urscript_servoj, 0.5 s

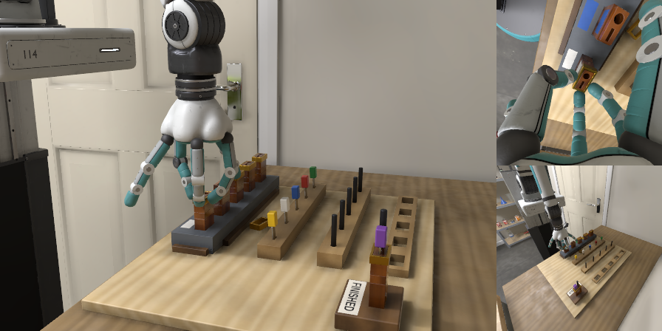R joints -1 33 131 6 17 17, 431 13 100, -2 3 -100, 92 -38 -3, 23, tips 0 -17 147, 99 -32 139, 13 17 147, -11 16 146, -100 -32 140. Torso joints 809. Base. Camera 853 -639 343, -44 86 -25, 89 46 -1
servoj([-0.0116, 0.5796, 2.2811, 0.1100, 0.3028, 0.2956])
rq_move(219)
set_thumb([0.000, -0.017, 0.147])
set_index([0.099, -0.032, 0.139])
set_middle([0.013, 0.017, 0.147])
set_ring([-0.011, 0.016, 0.146])
set_little([-0.100, -0.032, 0.140])
set_torso([0.809])
set_base([0.000, 0.000, 0.0000])

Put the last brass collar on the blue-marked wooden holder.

servoj([-0.0546, 0.4952, 2.2979, 0.2383, 0.3255, 0.1824])
rq_move(192)
set_thumb([0.000, -0.027, 0.146])
set_index([0.111, -0.036, 0.131])
set_middle([0.017, 0.024, 0.147])
set_ring([-0.016, 0.022, 0.146])
set_little([-0.110, -0.036, 0.131])
